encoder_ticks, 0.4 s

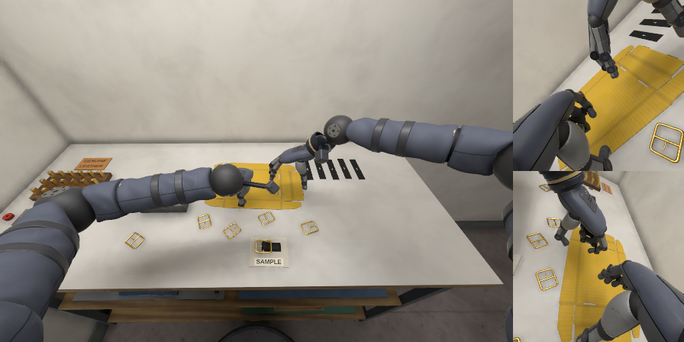R joints 93 39 -108 89 116 -44 -25, 551 -101 92, -15 2 -99, 42 91 -4, 93, tips 15 -7 124, 21 101 125, 4 101 125, -12 102 122, -28 99 105. L joints 66 29 -83 110 31 -79 72, 526 33 56, 4 1 -100, -98 18 -3, 30, tips 15 -15 113, 16 -77 111, 6 -44 73, -10 -40 65, -21 -39 59. Torso joints 722. Base. Head 0 46. Camera 130 0 575, 69 0 -72, 0 -100 0
3109,2492,818,3056,3367,1544,1758,93,15,-7,124,21,101,125,4,101,125,-12,102,122,-28,99,105,2797,2377,1100,3299,2406,1147,2864,30,15,-15,113,16,-77,111,6,-44,73,-10,-40,65,-21,-39,59,722,0,0,2048,2048,2572

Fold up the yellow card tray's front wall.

3036,2361,891,2844,3418,1426,1419,94,15,-8,124,21,101,125,4,101,126,-12,103,122,-28,101,104,2786,2387,1095,3305,2372,1164,2876,33,15,-13,109,15,-80,110,7,-43,75,-10,-40,67,-21,-39,60,722,0,0,2048,2048,2572
